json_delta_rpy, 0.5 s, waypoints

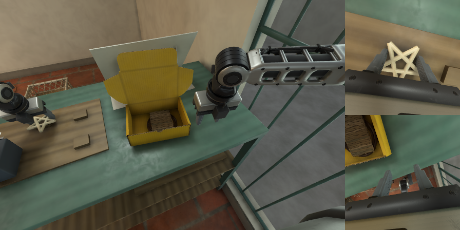R 396 -189 954, 17 0 -99, 0 -100 0, 50. L 612 423 852, 34 7 -94, 20 -98 0, 65. Base. Head -12 49. Camera 117 -16 1326, 65 -14 -75, -21 -98 0

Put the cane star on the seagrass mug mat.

{"left": {"position": {"x": -0.5, "y": 0.5, "z": -0.6}, "rotation": {"roll": -0.2, "pitch": 0.0, "yaw": 0.1}, "grip": 0.53}, "base": {"forward": -0.1, "left": -0.1, "turn_left": 0.0}}
